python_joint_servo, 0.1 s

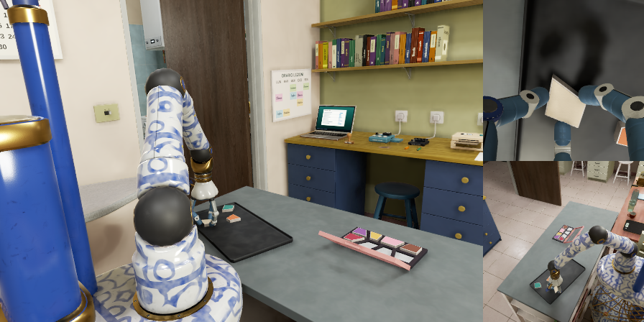R joints -52 41 -13 98 13 42 67, 422 332 20, 0 1 -100, 82 -57 0, 36, tips 0 -25 146, 23 13 147, -23 13 147. Torso joints 476. Base. Camera -246 -517 506, 69 68 -25, 69 -72 -6
arm.servo_j([-0.908, 0.717, -0.227, 1.709, 0.232, 0.730, 1.175])
arm.gripper.move(0.036)
arm.move_thumb(0.000, -0.025, 0.146)
arm.move_index(0.023, 0.013, 0.147)
arm.move_middle(-0.023, 0.013, 0.147)
torso.move(0.476)
base.move(0.000, 0.000, 0.000)

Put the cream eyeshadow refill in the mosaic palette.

arm.servo_j([-0.905, 0.706, -0.229, 1.713, 0.229, 0.737, 1.172])
arm.gripper.move(0.021)
arm.move_thumb(0.000, -0.022, 0.146)
arm.move_index(0.018, 0.010, 0.145)
arm.move_middle(-0.018, 0.011, 0.145)
